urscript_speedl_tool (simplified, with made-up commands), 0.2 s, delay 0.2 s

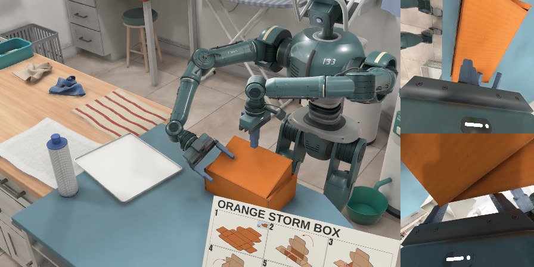R 29 973 1254, 73 30 -62, 68 -41 60, 96. L 143 908 1290, -1 100 0, -65 -1 -76, 0. Base. Camera 1086, -2 55 83, 100 4 0

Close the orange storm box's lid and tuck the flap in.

right: speedl(in_tool([-0.024, 0.008, -0.016, 0.07, -0.01, -0.04]), a=5)
right: rq_move(32)
left: speedl(in_tool([0.000, -0.028, 0.108, 0.00, 0.00, 0.00]), a=5)
left: rq_move(255)
set_base([0.000, 0.000, 0.00])
